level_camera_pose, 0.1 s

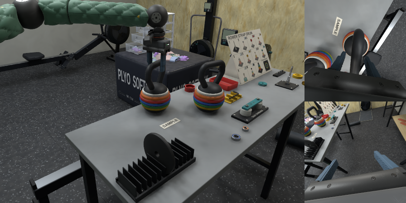R 193 311 36, 47 56 69, 82 1 -57, 110. L 21 318 948, 1 100 0, -80 1 60, 56. Camera 525, 0 45 89, 100 -1 0
R548578259547556569582501443110 L505579487501600500420501560056

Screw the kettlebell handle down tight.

L505579487501600500421501562073
